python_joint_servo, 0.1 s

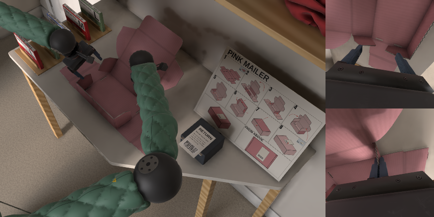R joints 112 25 -116 93 -74 71 -121, 831 -34 63, 6 0 -100, 5 -100 0, 2. L joints 106 52 -101 120 79 -80 -18, 731 204 107, 36 2 -93, -93 -4 -36, 95. Torso joints 444. Base. Camera 347 -704 1185, 36 43 -82, 76 -65 0
right.servo_j([1.957, 0.434, -2.027, 1.629, -1.289, 1.244, -2.108])
right.gripper.move(0.002)
left.servo_j([1.857, 0.905, -1.761, 2.102, 1.377, -1.390, -0.307])
left.gripper.move(0.095)
torso.move(0.444)
base.move(0.000, 0.000, 0.000)

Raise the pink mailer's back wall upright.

right.servo_j([1.998, 0.459, -2.061, 1.745, -1.458, 1.137, -1.971])
right.gripper.move(0.000)
left.servo_j([1.853, 0.906, -1.764, 2.106, 1.362, -1.383, -0.297])
